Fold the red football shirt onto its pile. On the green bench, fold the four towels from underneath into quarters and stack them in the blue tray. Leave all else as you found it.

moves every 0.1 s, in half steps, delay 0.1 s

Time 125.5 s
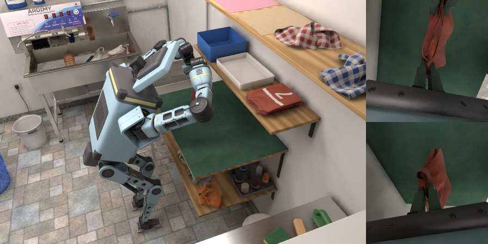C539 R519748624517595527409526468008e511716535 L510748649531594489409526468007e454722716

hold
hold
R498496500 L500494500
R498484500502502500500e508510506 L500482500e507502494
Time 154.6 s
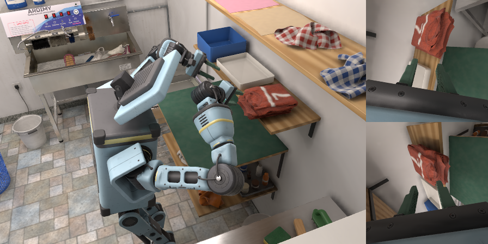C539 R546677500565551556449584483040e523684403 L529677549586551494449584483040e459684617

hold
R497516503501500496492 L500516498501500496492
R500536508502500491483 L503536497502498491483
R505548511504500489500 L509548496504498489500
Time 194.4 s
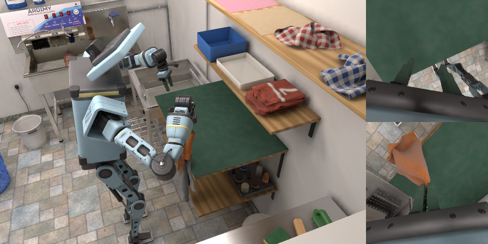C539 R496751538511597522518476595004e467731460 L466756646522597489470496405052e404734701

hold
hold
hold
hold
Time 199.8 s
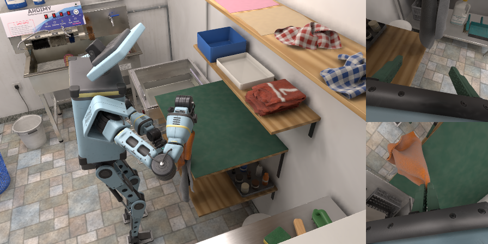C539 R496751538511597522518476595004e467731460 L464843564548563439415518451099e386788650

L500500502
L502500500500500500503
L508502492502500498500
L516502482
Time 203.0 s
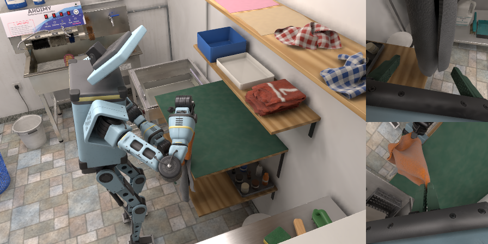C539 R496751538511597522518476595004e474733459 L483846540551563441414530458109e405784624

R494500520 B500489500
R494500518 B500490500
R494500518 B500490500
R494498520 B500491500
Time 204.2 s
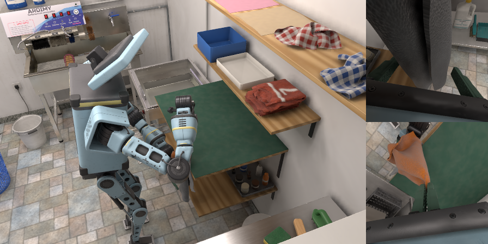C539 R496751537511597522518476595004e482735458 L486846530551563441414530458109e408784614

R499500504
L500500500 B500499500
R498500502 B500498501
R498500502 B500498500
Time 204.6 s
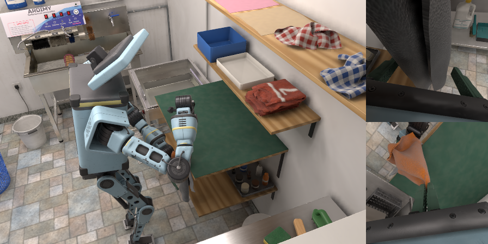C539 R496751537511597522518476595004e482735458 L486846529551563441414530458109e408784613

R499500504 B500497500
R499498506 B500496500
R498498509 B500496500
R498500509 B500496500
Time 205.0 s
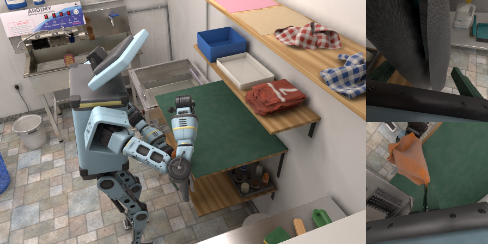C539 R496751537511597522518476595004e483735458 L487846528551563441414530458109e409784612

R498500509 B500495500
R496500509 B500495500
R498500509 B500495500
R498500509 B500495500
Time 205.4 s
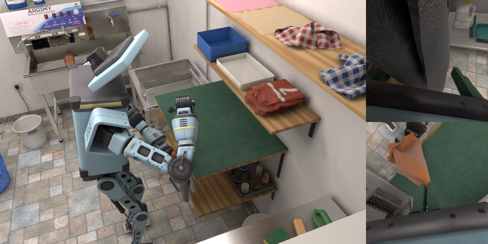C539 R496751537511597522518476595004e484735458 L488846526551563441414530458109e409784610

R496498509 B500495500
R496498509 B500495500
R498500509 B500495499
R498500509 B500496499
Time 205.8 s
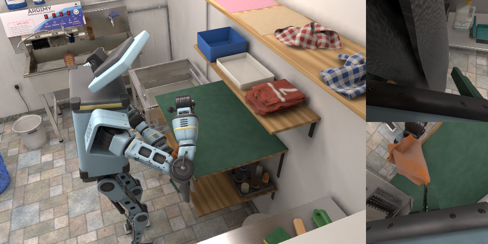C539 R496751537511597522518476595004e486735458 L488846524551563441414530458109e410784608

R497500507 B500497500
B500497501
R499500504
hold
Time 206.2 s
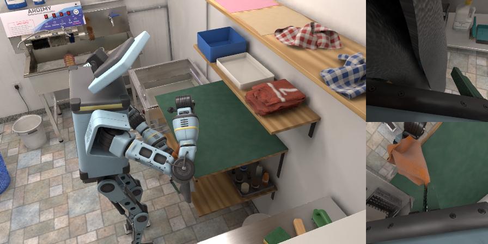C539 R496751537511597522518476595004e487736458 L489846523551563441414530458109e410784607

B500499499
hold
hold
hold
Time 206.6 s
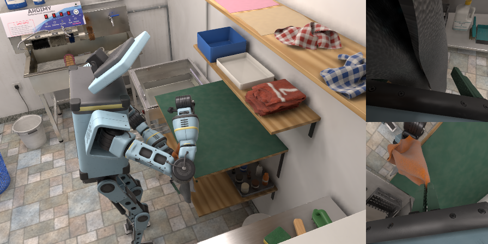C539 R496751537511597522518476595004e487736458 L489846522551563441414530458109e411784606

hold
hold
hold
hold
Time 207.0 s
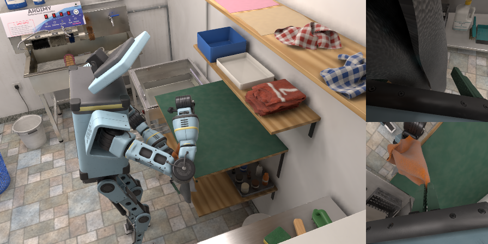C539 R496751537511597522518476595004e487736458 L489846522551563441414530458109e411784606

hold
hold
hold
hold
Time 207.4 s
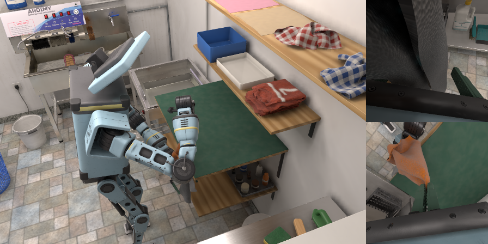C539 R496751537511597522518476595004e487736458 L489846522551563441414530458109e411784606

hold
hold
hold
hold
hold
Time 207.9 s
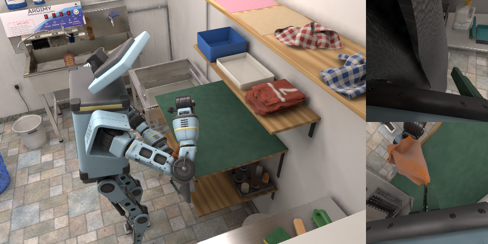C539 R496751537511597522518476595004e487736458 L489846522551563441414530458109e411784606

hold
hold
hold
L500500500500500500476
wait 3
L500500500500500500475
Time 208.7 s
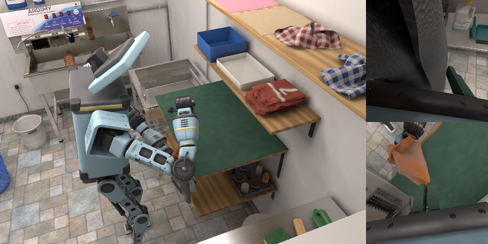C539 R496751537511597522518476595004e487736458 L489846522551563441414530458085e411784606

hold
hold
hold
L500500500500500500480
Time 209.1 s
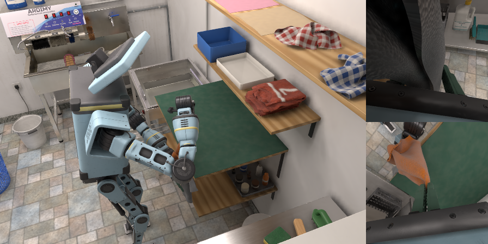C539 R496751537511597522518476595004e487736458 L489846522551563441414530458060e411784606

hold
hold
hold
L500500500500500500480
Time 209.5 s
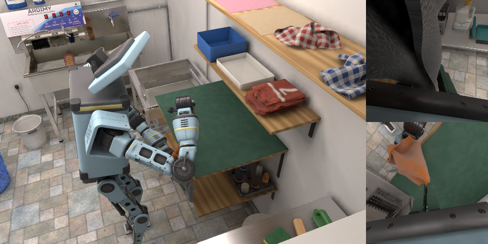C539 R496751537511597522518476595004e487736458 L489846522551563441414530458040e411784606

hold
hold
hold
L500500500500500500480
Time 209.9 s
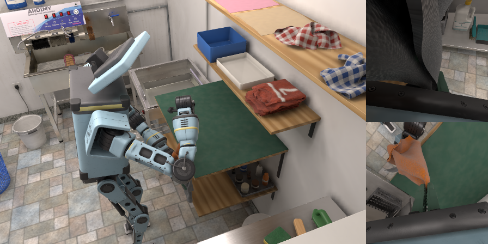C539 R496751537511597522518476595004e487736458 L489846522551563441414530458020e411784606

hold
hold
hold
hold
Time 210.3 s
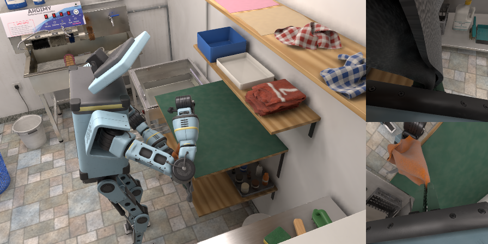C539 R496751537511597522518476595004e487736458 L489846522551563441414530458008e411784606

hold
hold
hold
hold
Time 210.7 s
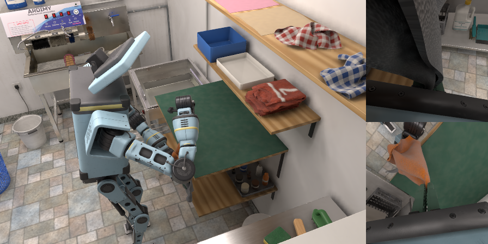C539 R496751537511597522518476595004e487736458 L489846522551563441414530458008e411784606

hold
hold
hold
hold
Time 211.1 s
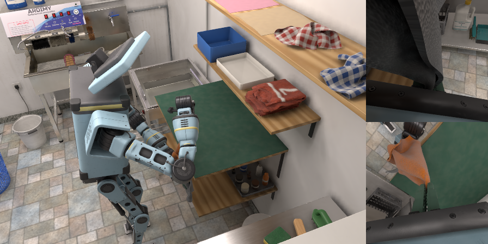C539 R496751537511597522518476595004e487736458 L489846522551563441414530458008e411784606

hold
hold
hold
hold
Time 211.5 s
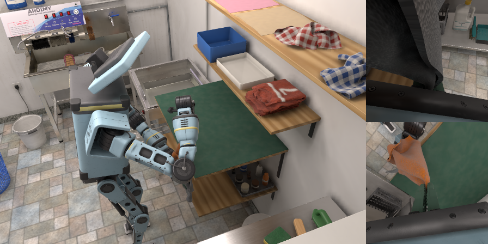C539 R496751537511597522518476595004e487736458 L489846522551563441414530458008e411784606

R500496500 L490498508500500502500
R498494498e503484493 L480494519501500504500
R498492498e504478491 L466490532501500506500
R498488498e504478491 L458488540500502508500
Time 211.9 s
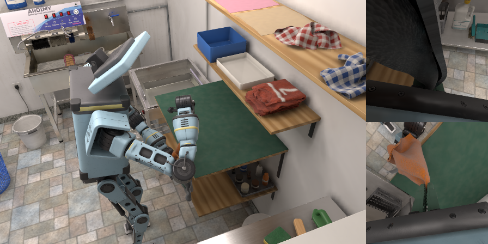C539 R496751537511597522518476595004e487734457 L487846524550564441414529459008e409785609

R498488498e505478493 L452488544500502508500
R496488499e505478493 L454486543502502508500
R495490497e503480495 L454488541502502510500
R497488497e503478495 L456486541500502510500
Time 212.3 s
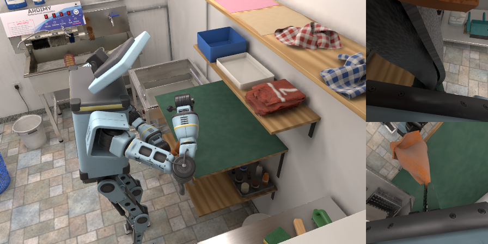C539 R495749536511597522518476595004e488730456 L477843533546567441412525460008e402787621

R497486497e503478495 L460480540502504510500
R498488498e503478495 L462476541504504509500
R498488498e503478495 L468468540505502511500
R500490498e501478496 L470464538505502511500
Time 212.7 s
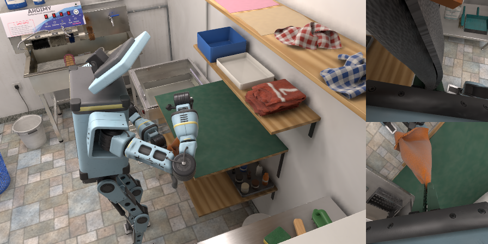C539 R494746536511597522518476595004e488725454 L468838542540571442410520462008e397785631

R502492500498498500500e501482496 L471460537507502511500
R504494499e501482496 L475456536507502513500
R508498500500496498500e501484494 L475456536507502513500
R511502502502496498500e498488492 L475456536508502510500
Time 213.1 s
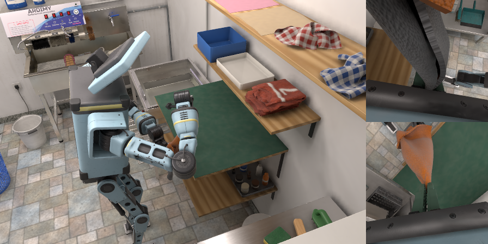C539 R494744536511597522517477596004e489721453 L462830551534577446408515463008e395782640

R511500502502496500500 L475454536508502510500
R509502502500494500500 L473454537507502513500
R511504504500494500500 L476456538507502513500
R511502504502496498500 L478456538507504513500
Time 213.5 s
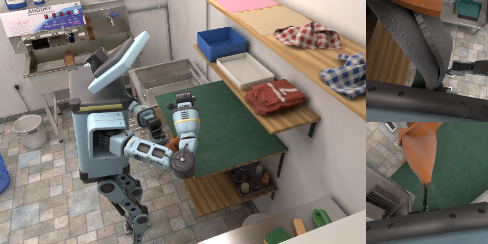C539 R496745536510597523513476596004e488720452 L457820559527582450407510465008e396778648

R511502504502494498500 L482454537507502511500
R511502502500494498500 L486454536506502509500
R511502504500494500500 L490452539506502507500
R511502504500494500500 L492452539503502505500
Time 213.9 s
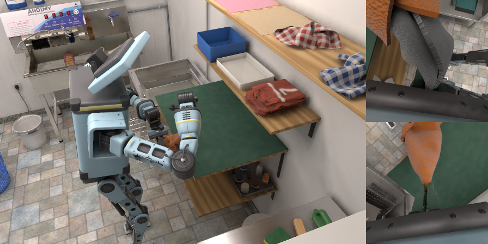C539 R499745537510597524508475596004e488720452 L453809567521587455406505467008e397773654

R511504504502494498500 L496450538503502505500
R511504502502494498500 L498450537503502505500
R511502502500494498500 L499450539503502505500
R511502504500494500500 L497452540503502505500
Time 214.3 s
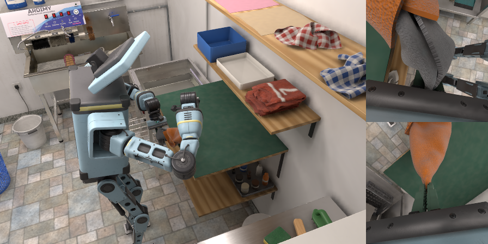C539 R501746537510596525504474597004e488721453 L452799576518589457405503468008e399767661

R511502504502494500500 L497452540505502505500
R511502502502494498500 L499452539505502505500
R513502501500494498500 L504454538503502505500
R511504504500494498500 L510456537503500503500
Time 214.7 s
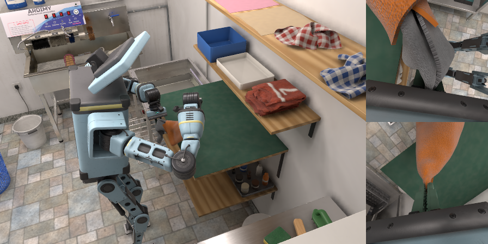C539 R504747538510596526500474596004e488721453 L452788584515591460405502469008e401760667

R511504504502494498500 L519460539505498503500
R511502502502494498500 L529466539504498501500
R513502501500494500500 L539470536504496501500
R511504504500492500500 L543472535504494501500
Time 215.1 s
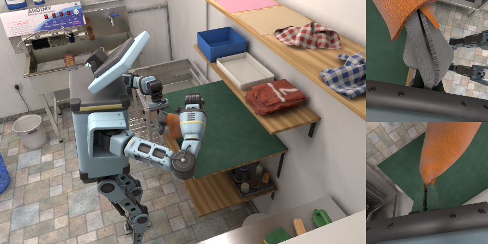C539 R506747539510596527495473596004e488722453 L456779593514592463405501468008e403753670

R511504504502494498500 L545472537504496499500
R511502502502494498500 L545472537504496499500
R511502502500494498500 L545472537506494499500
R511502504500494500500 L545472535506494499500
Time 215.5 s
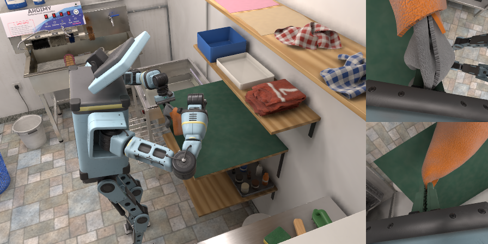C539 R509748539509596528491473596004e489722454 L466773601516593467407503464008e408749671

R513502503502494500500 L545472537504494501500
R513502501502494498500 L545472537504494501500
R511504502500494498500 L545470537504494499500
R509504504500494498500 L543472535506494499500
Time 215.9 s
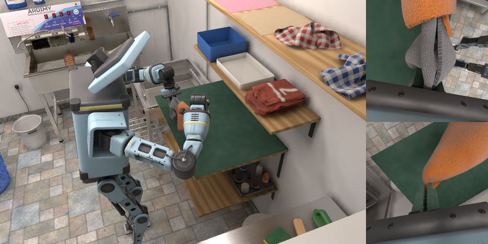C539 R511748540509595529487472595004e489722454 L475767608517594471408504461008e412744671

R509502502502494500500 L535478529
R506500501 L525484521502496500500
R502500500500498500500 L513492511
hold
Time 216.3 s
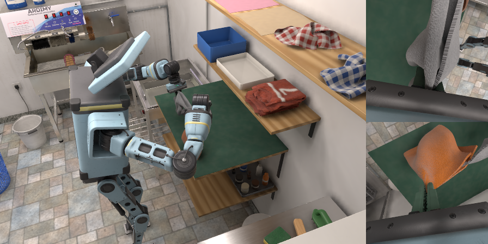C539 R513749540508595530483472594004e489723455 L483762615518595474409506459008e416740671

L500500502
hold
hold
hold
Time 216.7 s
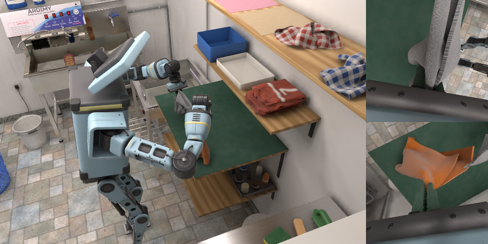C539 R513749540508595530483472594004e489723455 L484762615519595474409507458008e416740671

hold
hold
hold
hold
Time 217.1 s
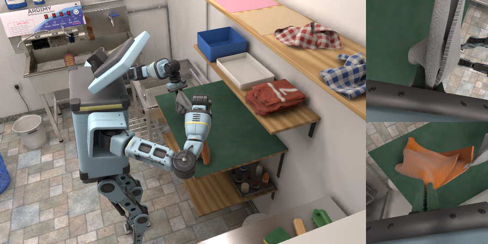C539 R513749540508595530483472594004e489723455 L484762615519595474409507458008e416740671

hold
hold
hold
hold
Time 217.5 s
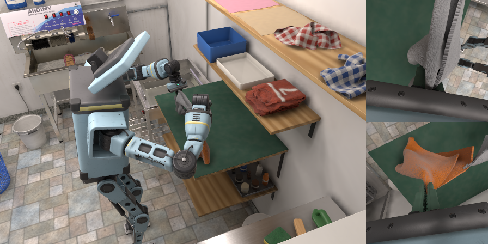C539 R513749540508595530483472594004e489723455 L484762615519595474409507458008e416740671

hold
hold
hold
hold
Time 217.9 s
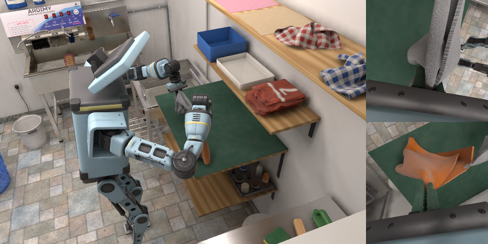C539 R513749540508595530483472594004e489723455 L484762615519595474409507458008e416740671

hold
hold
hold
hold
